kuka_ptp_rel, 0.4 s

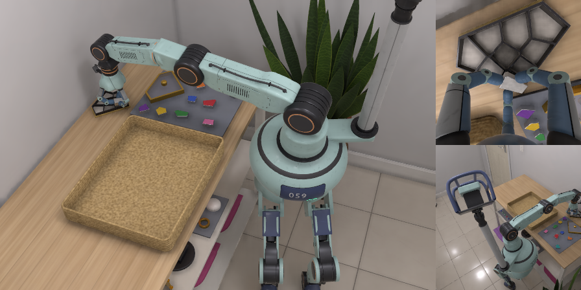R joints 115 79 27 8 77 134, -354 -653 23, -4 -2 -100, -32 95 0, 24, tips 0 -18 131, 20 10 132, -18 10 132. Torso joints 183. Base. Camera 1107 -228 1241, -71 -3 -71, 0 100 -4

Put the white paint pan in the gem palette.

PTP_REL {A1 0.03, A2 -0.87, A3 2.44, A4 0.06, A5 -1.55, A6 -0.25}
GRIP(8.9)
SET_index({index_x -1.0, index_y 0.0, index_z 0.6})
SET_middle({middle_x -1.0, middle_y 0.0, middle_z 0.0})
